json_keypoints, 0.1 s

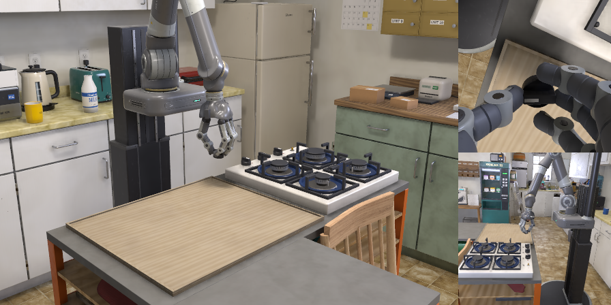R 394 -15 136, 6 1 -100, 94 35 6, 30, tips 0 -23 175, 30 10 175, 0 30 179, -30 10 175. Base. Camera 1625 -1164 645, -68 67 -30, 70 71 0
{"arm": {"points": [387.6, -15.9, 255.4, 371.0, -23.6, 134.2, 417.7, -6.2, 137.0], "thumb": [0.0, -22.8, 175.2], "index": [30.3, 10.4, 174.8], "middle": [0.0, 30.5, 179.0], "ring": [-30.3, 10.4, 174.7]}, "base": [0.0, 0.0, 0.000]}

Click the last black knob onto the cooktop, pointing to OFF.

{"arm": {"points": [389.7, 25.2, 256.5, 380.8, 18.7, 135.7, 409.0, 39.7, 137.7], "thumb": [0.0, -8.3, 170.4], "index": [30.3, 10.5, 174.8], "middle": [0.0, 6.5, 171.6], "ring": [-30.3, 10.5, 174.8]}}
